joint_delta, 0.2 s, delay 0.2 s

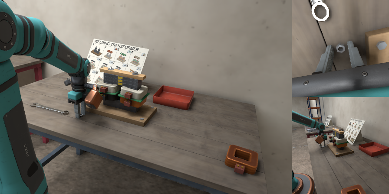R joints -26 -13 130 0 63 107, 444 182 13, 0 0 -100, 99 15 0, 32. Camera -224 -523 520, 81 44 -39, 51 -86 8

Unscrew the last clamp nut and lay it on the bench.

R501492485499523498500
